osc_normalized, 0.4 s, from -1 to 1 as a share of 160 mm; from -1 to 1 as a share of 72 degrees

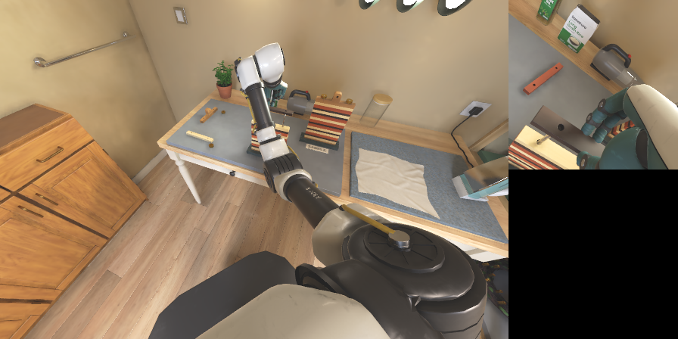R 603 -400 298, 1 0 -100, 67 -75 1, 17, tips 15 30 124, 24 62 125, 6 62 125, -10 43 56, -22 41 51. Base. Head -29 49. Camera 81 -41 666, 55 -31 -78, -48 -88 2

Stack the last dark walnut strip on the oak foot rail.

[0.001, -0.007, -0.237, 0.014, 0.017, 0.000, 0.97, 0.000, 0.000, 0.000, 0.000, 0.000, 0.000, 0.000, 0.000, 0.000, 0.000, 0.000, 0.000, 0.000, 0.000, 0.000, 0.000, 0.000, 0.000, 0.000, 0.000]
